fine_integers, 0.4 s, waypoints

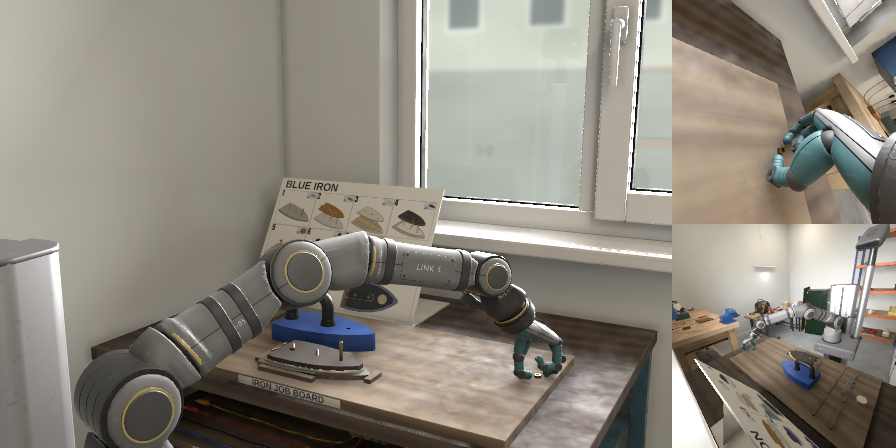R 577 -393 15, 0 0 -100, 63 -78 0, 10, tips 14 23 91, 14 55 91, 5 37 62. Base. Camera -578 -574 498, 89 42 -19, 42 -91 -1
57653,-39296,1545,-29579,-10526,-33,1027,1403,2315,9053,1446,5548,9116,503,3655,6202,0,0,0

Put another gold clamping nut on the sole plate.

57633,-39316,1537,-29570,-10525,-22,301,1502,2794,9071,1539,5039,9174,500,3677,6194,-6,-13,-4
